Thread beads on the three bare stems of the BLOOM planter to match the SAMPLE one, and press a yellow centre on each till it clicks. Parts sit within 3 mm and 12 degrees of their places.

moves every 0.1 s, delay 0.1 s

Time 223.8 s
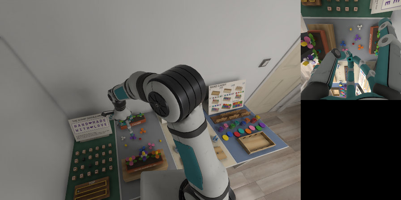C547 R460669361500600500562500579012t500486647i598468640m508511647r491512647l403468640e515546298

hold
hold
hold
hold
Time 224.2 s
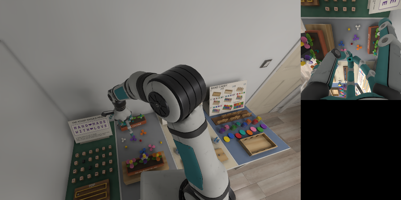C546 R460668361500600500562500579012t500486647i598468640m508511647r491512647l403468640e515546299

hold
hold
hold
hold
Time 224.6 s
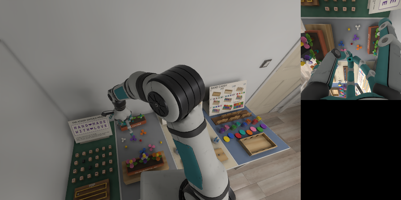C546 R460669361500600500562500579012t500486647i598468640m508511647r491512647l403468640e515546299

R502505510500501500500
R502513522
R502520534500502500500
R503524541500503500500
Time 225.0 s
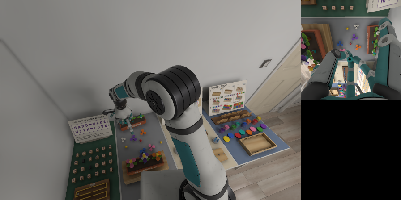C546 R460672366500600500563500578012t500486647i598468640m507511647r491512647l403468640e513549303

R504527544500503500500
R503527545501503501500
R503527544501503501500
R503528543501503500500
